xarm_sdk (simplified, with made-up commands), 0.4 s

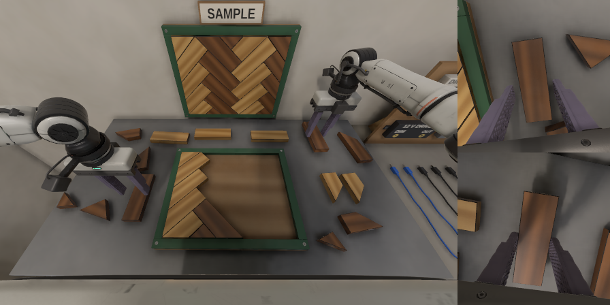R 600 -337 49, 0 0 -100, 4 -100 0, 49. L 358 277 56, 0 0 -100, 0 100 0, 59. Base. Head 0 52. Camera 146 0 498, 62 0 -78, 0 -100 0
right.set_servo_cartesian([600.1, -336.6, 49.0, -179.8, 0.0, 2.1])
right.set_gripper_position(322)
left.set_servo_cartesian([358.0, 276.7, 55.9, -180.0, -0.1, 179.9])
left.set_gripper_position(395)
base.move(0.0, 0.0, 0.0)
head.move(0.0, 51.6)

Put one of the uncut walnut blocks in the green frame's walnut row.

right.set_servo_cartesian([565.9, -288.0, 87.4, -179.9, 0.3, 7.4])
right.set_gripper_position(258)
left.set_servo_cartesian([357.8, 276.8, 56.0, -180.0, -0.1, 179.9])
base.move(-0.1, 0.0, 0.0)
head.move(-0.1, 51.5)
